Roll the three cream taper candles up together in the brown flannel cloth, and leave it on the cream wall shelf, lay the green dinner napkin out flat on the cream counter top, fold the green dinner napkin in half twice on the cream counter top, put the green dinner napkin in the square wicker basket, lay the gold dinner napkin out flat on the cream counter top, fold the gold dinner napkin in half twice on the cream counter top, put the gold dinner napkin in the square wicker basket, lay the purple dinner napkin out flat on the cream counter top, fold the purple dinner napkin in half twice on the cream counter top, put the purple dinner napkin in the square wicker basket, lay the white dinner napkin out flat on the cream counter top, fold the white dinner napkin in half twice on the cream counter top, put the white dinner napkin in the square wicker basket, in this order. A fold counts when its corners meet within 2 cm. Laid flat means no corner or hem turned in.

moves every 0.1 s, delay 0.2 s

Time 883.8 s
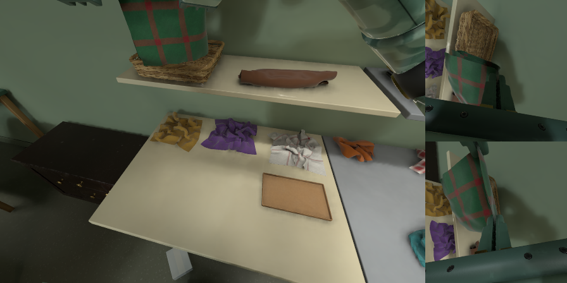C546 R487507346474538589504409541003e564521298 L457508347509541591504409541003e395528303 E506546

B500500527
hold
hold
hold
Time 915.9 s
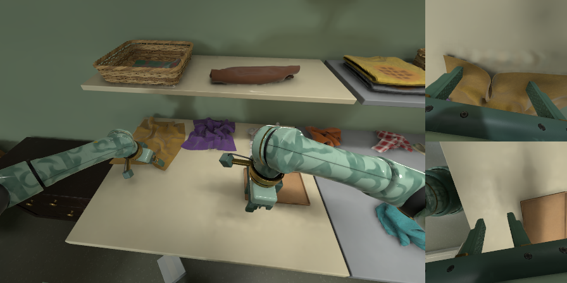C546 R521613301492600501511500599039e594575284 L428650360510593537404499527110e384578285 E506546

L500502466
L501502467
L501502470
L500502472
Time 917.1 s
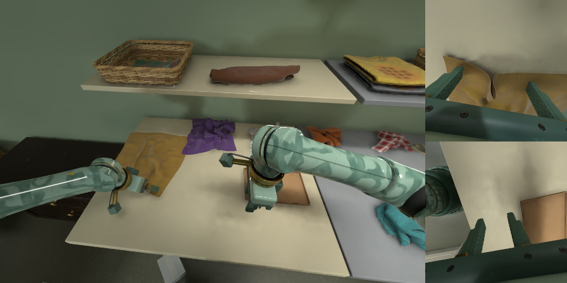C546 R521613301492600501511500599039e594575284 L428650333510593537404500528110e371573271 E506546

L497502493498500500500
L495502487497499501500
L494502484496499501500
L493502485496499501500
L494502485496499501500
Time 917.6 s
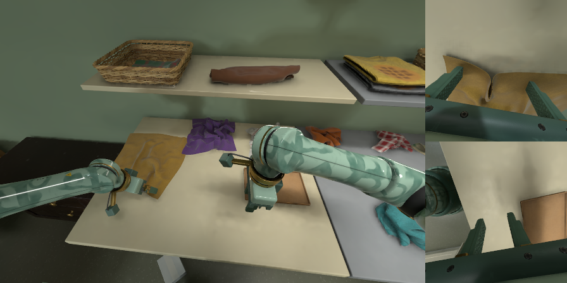C546 R521613301492600501511500599039e594575284 L427650330509593535404500527110e370572270 E506546

L494502484496499501500
L493502484496499501500
L494502485496499501500
L495502485496498501500
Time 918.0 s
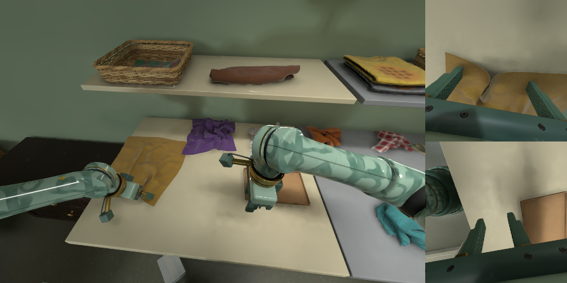C546 R521613301492600501511500599039e594575284 L425650324508595530403500526110e368570267 E506546

L497502484496498501500
L498502484496499501500
L498502484495499501500
L498503484495499501500
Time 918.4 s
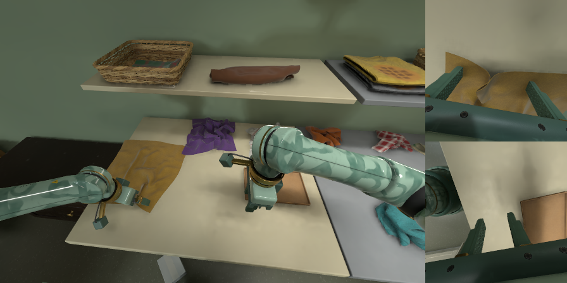C546 R521613301492600501511500599039e594575284 L423650318506596526403500524110e366568265 E506546

L498503484496499501500
L498502484496499500500
L499503485496499500500
L499503490
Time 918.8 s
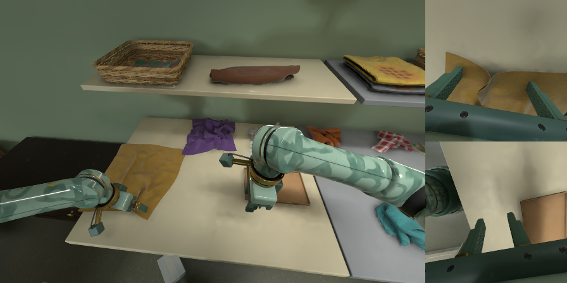C546 R521613301492600501511500599039e594575284 L422650312504598520403500522110e365567264 E506546

hold
L500502497499500500500
hold
hold
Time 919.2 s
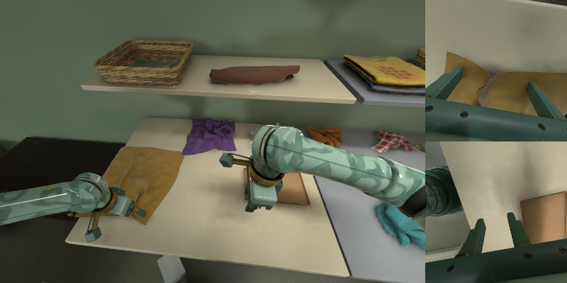C546 R521613301492600501511500599039e593575284 L422650309504598518402500522110e365566263 E506546

L499502493498500500500
L498502487497500500500
L498502484496500500500
L499502484496500501500
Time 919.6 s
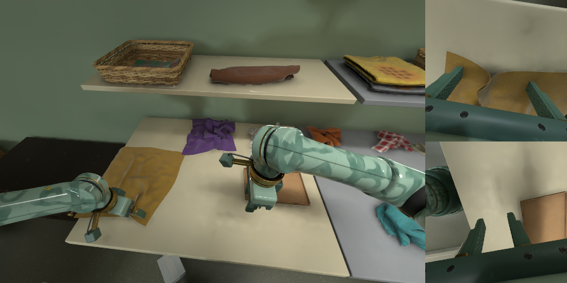C546 R521613301492600501511500599039e594575284 L422650307503599516402500522110e365566263 E506546

L499502484496499501500
L498502484496499500500
L498502484497500500500
L498503484497500501500
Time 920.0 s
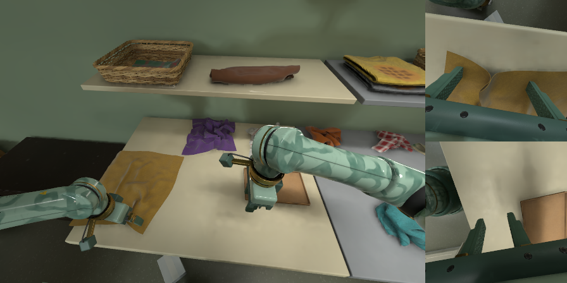C546 R521613301492600501511500599039e594575284 L421650301502599512402500521110e364565262 E506546

L498503484496500501500
L498502485496500501500
L499501489498500503500
L500499495500499505500
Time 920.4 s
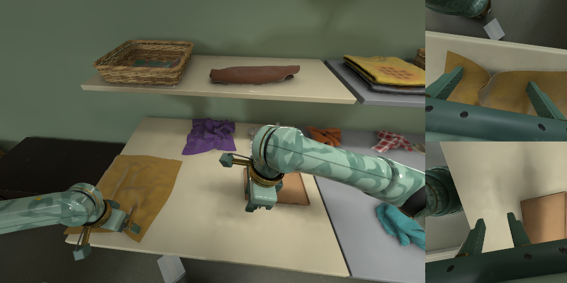C546 R521613301492600501511500599039e594575284 L420650295501600507402500521110e363563260 E506546

L504498497500498507500
L509498497501496508500
L511499497501495505500
L510501496501495502500
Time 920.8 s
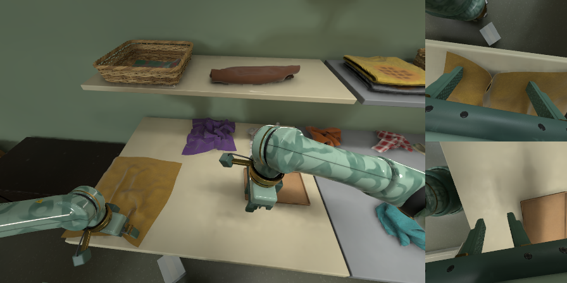C546 R521613301492600501511500599039e594575284 L421649292495600506402494520110e364565261 E506546

L510501496500495501500
L511501496500495501500
L511501497500496501500
L511501497500496501500
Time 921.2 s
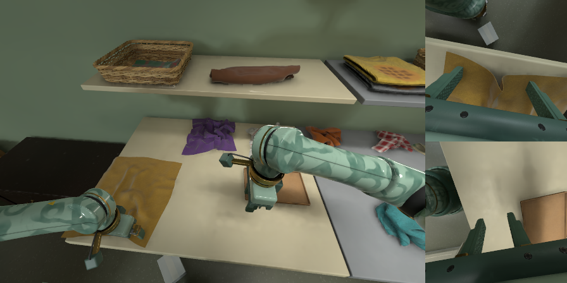C546 R521613301492600501511500599039e594575284 L425649291491599506401491513110e366570264 E506546

L511501496500495501500e508509509
L511501496500495501500
L511501496500495501500
L511501496500495501500
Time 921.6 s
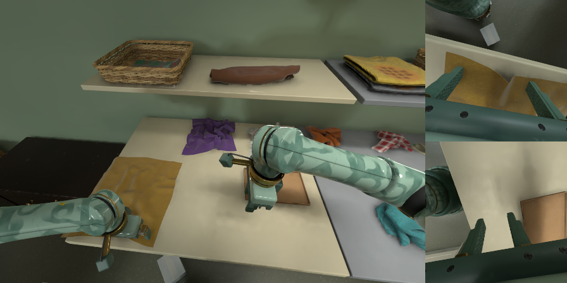C546 R521613301492600501511500599039e594575284 L430649290491599506401490506110e369574267 E506546

L511501496500496501500
L511501497500496501500
L507501498
hold
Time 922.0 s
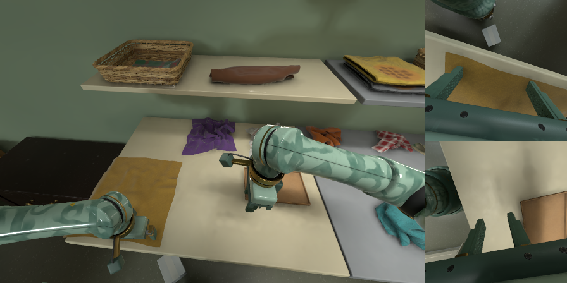C546 R521613301492600501511500599039e594575284 L435649288490599505401490499110e372577269 E506546

hold
hold
R497501501500500501506 L500496500500501499500
R493503502500500502511 L500490501500503498500
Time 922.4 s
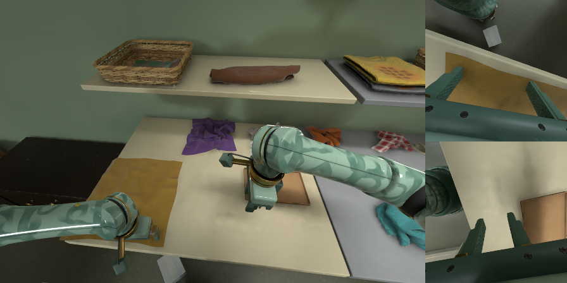C546 R521613301492600501511500599039e594575284 L437649288490599505401490497110e374579270 E506546

R488506504 L500484503500504498500
R484509506501500501504 L499482504500505497493
R480512507501500502500e482515501 L497484505500508498500
R478513508500500502505e479517500 L495487507499512499493
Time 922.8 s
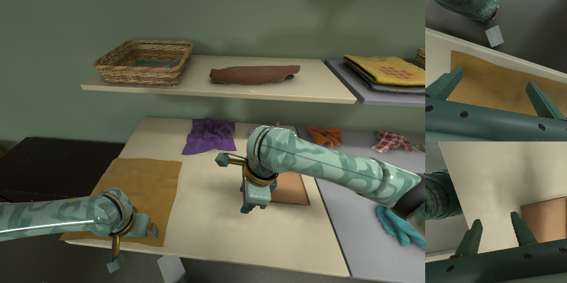C546 R517615302490599501511500599054e591577284 L437644289493600505400493502107e372576270 E506546

R476513509500500502500 L492488510499514499500
R475513509501500502505 L487488513499515499492
R474513508501500502500 L483489516498517500500
R473512508501500503504 L481489518498518500492
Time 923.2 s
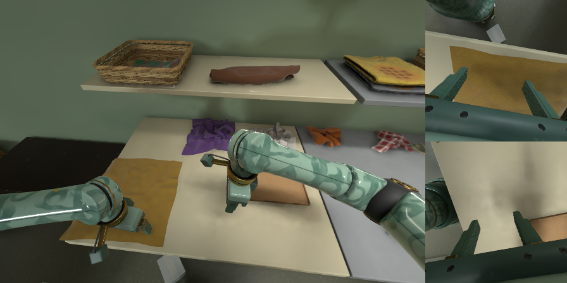C546 R508621306487599501511501599064e582583285 L434638292496600505402495520088e369571269 E506546

R470512510501500503500 L480490520499518499500
R466513511501500504505e468514498 L478491520499519500492
R461514512501500504500e464513497 L478492520499519500500
R459514512501500504505e462510497 L479492520498519500492
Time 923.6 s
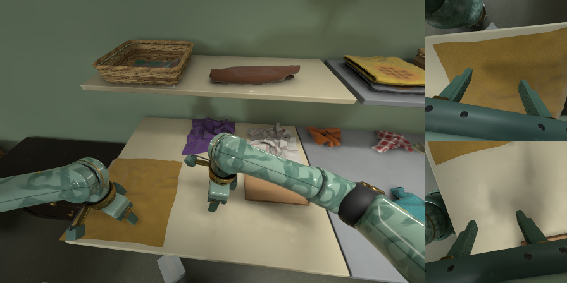C546 R495626311484599501511500599073e572587286 L426634300498600503411497545072e365563267 E506546

R459513513501500504500 L481494519498519500500
R459514512501500504504 L484496518499519499495
R461514512501500504500 L487497516500518500500
R463513511501500504505 L490498513500518500497
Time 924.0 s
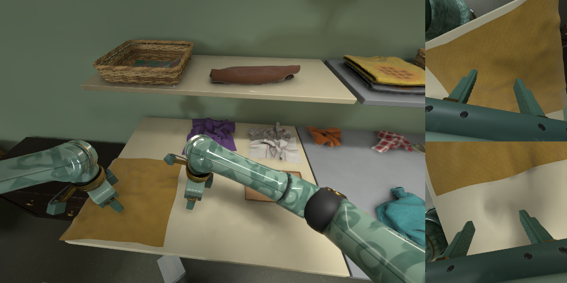C546 R478633317479598501511501599082e556591285 L417631309499600501427499569059e363559265 E506546

R468513509 L493499513500518500500
R473513507502501503503 L494499514500518500497
R480513505502501503500 L494500514500518501500
R486513503 L494500513500518501497
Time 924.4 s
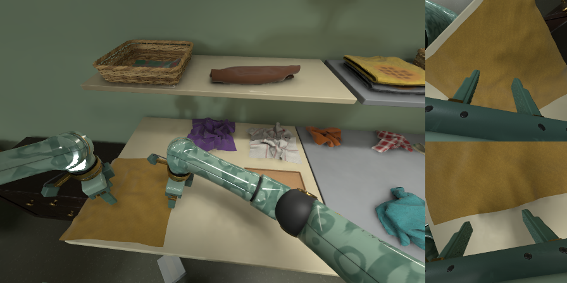C546 R463639321475597502511501599090e540590284 L413630315500600500448500586053e364558266 E506546

R491513502 L495499513501518500500
R494513501500500501500 L495499512501518500500
R496511500 L496500511500518500500
R498509500 L496500510500517500495
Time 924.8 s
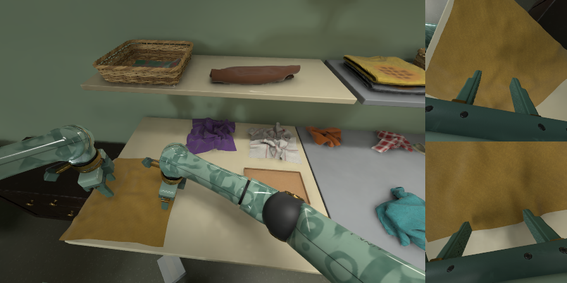C546 R457645323473596503511500599090e533590282 L411630321500600500474500597050e365560268 E506546

R500507500 L497499509501516500500
R500505499 L498499507501514500497
R500504499 L498499505500512501500
R500502500 L499499503500510501500
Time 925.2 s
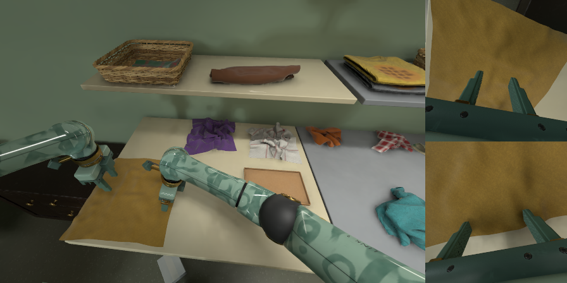C546 R457649323473596503511500599090e531590281 L409630326500600500499500600042e366561270 E506546

L500500502500506500500
hold
hold
hold
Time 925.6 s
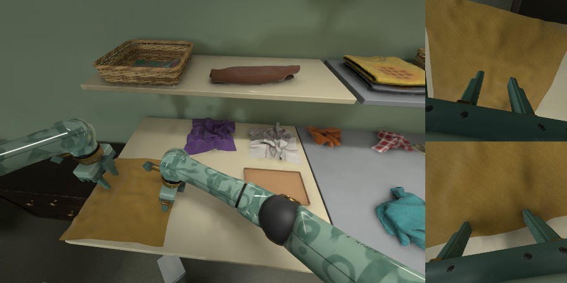C546 R456650323472596503511500599090e531591281 L409630327500600500511500599042e367562271 E506546

hold
hold
hold
L501500500
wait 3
R504501499
R510501499500500499500
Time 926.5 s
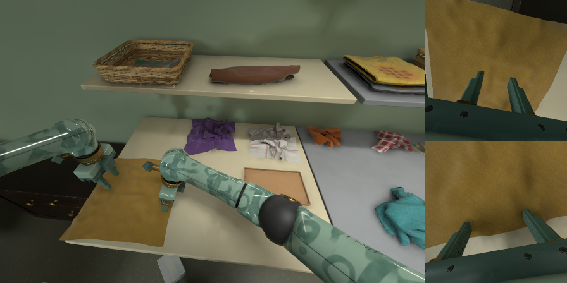C546 R456650323472596503511500599090e531591281 L409630327500600500511500599042e367562271 E506546

R518502499
R523502498499500498500
R526502498
R526502498500501498500
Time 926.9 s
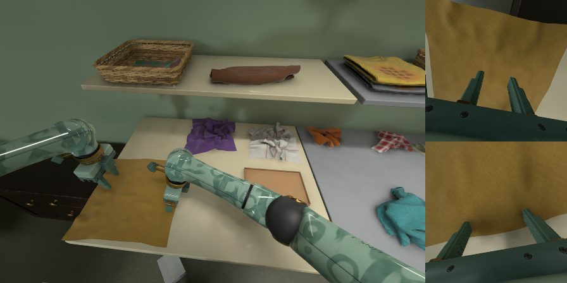C546 R461650322473596503511500599090e535592281 L409631327500600500511500599042e367562271 E506546

R525502498500501498500
R525502498499501497500
R525502498
R526502498500500497500 L502500500
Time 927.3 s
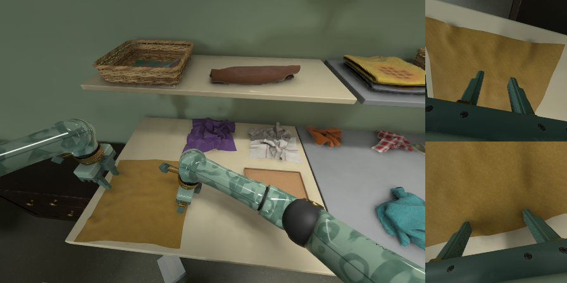C546 R471650321475597503512500599090e545595281 L409630327500600500511500599042e367562271 E506546

R526502497 L504500499
R525502497499500498500 L506501499
R525502498499501497500 L508501499
R525502498 L509501499
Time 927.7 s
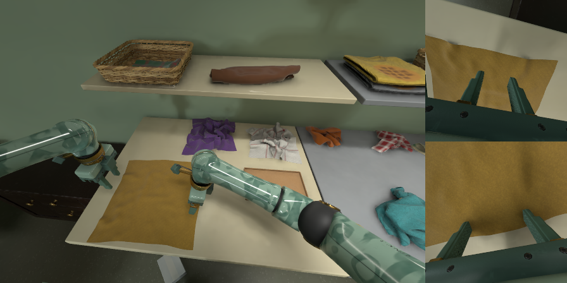C546 R482650320478598503513500599090e553597280 L410631327500600500511500599042e367562271 E506546

R525502498500500498500 L510502499
R525502498500500498500 L511502498
R525503498499501497500 L513502498
R525503497 L514502498
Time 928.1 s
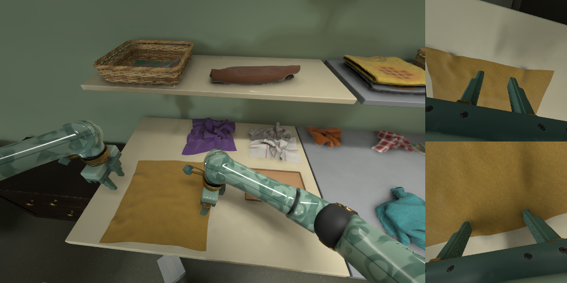C546 R492650319481598503513499599090e562598279 L414632327500600500511500599042e368564273 E506546

R526503497500500497500 L514503499
R526503497 L514503499
R525503498499501498500 L515503498
R524503498499501498500 L515503498
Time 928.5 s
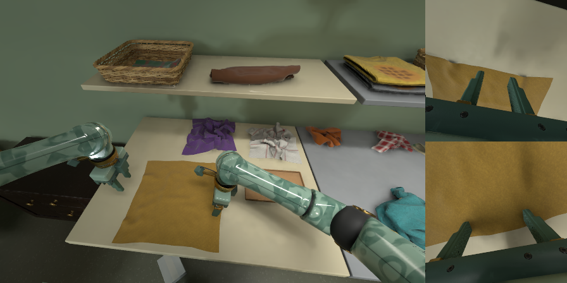C546 R502650318484599503514499599090e570598277 L420633326500600500511500599042e370566275 E506546

R516503499500500498500 L515503498
R507502499 L514502498
R503499499 L514502498
R503495500 L513502499
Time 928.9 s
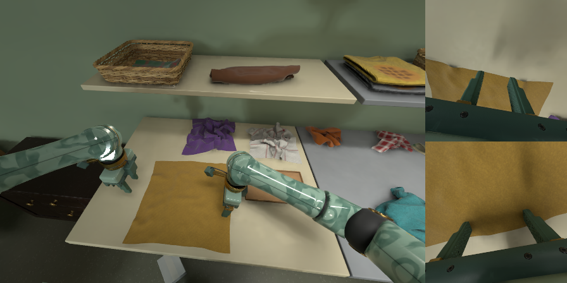C546 R509650318485599503515500599090e577597276 L426634325500600500511500599042e373569278 E506546

R502490500 L513502499
R502486499500500499484 L512502498
R504484499500500497500 L510502498
R505483500499499496483 L509502499
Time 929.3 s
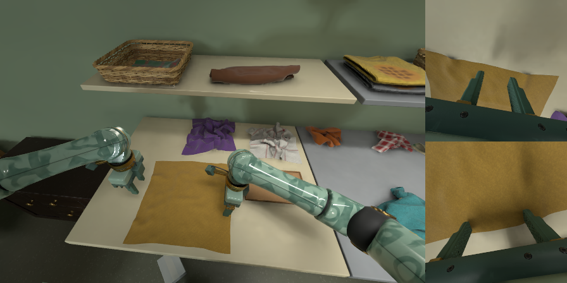C546 R510647317486599502515500599088e577596276 L432635324500600500511500599042e375571280 E506546

R505483499499498494500 L508501499
R504484499499498493484 L507501499
R504487499499498493500 L504501499
R503491499499498494500 L502500499
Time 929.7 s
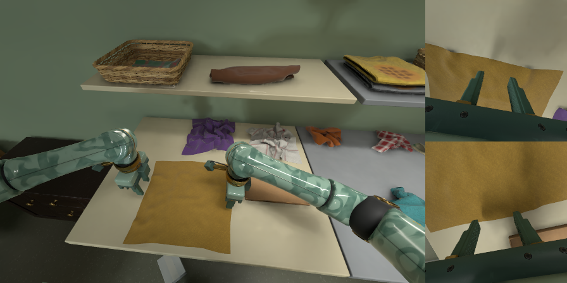C546 R512640317493600501513499599044e578592280 L436636324500600500511500599042e378572282 E506546

R502495499
hold
R500499500
hold
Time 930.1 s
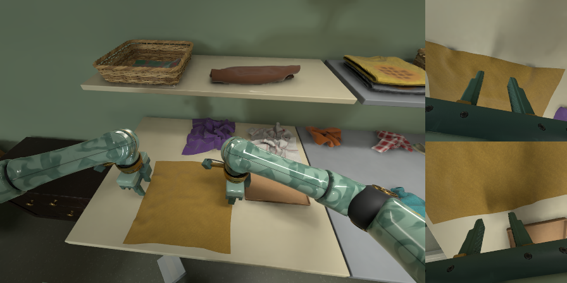C546 R513636317500600500511500599042e577588284 L436636324500600500511500599042e378573282 E506546

L500500500
hold
R500503500 L500502499
R500507500 L499507498500499500500
R500513501500499500500e496510494 L497513498
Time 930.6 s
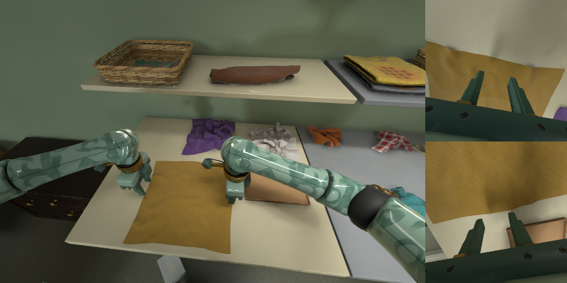C546 R513636317499600500511500599042e577587284 L436637324500600500511500599042e378573282 E506546

R500518503500498500500e494512492 L496519497501498500500
R500520503500498500500e494511493 L496521497
R500519502 L497520497500499500500
R500516501501499500500 L498516498500499500500
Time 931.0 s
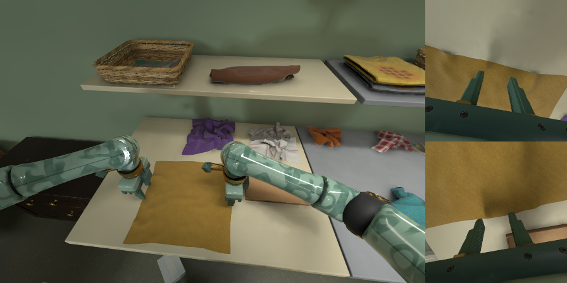C546 R513643318500600500509500600042e575591282 L435643323500600500509500600042e378575281 E506546

R500511501 L499512499
R500508500 L500508500
R500506499 L500506499
R500503499 L500503500
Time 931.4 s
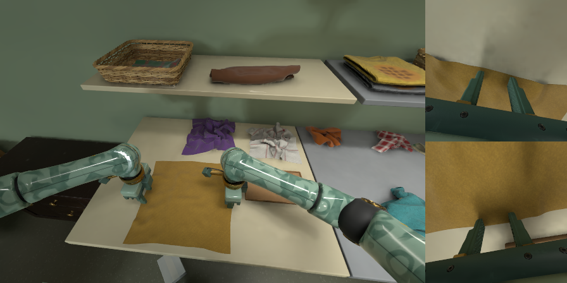C546 R513649319500600500508500600042e574594280 L434650322500600500508500600042e379578279 E506546

hold
hold
R500502500500500500490 L500502499500500500491
R500502500500500500490
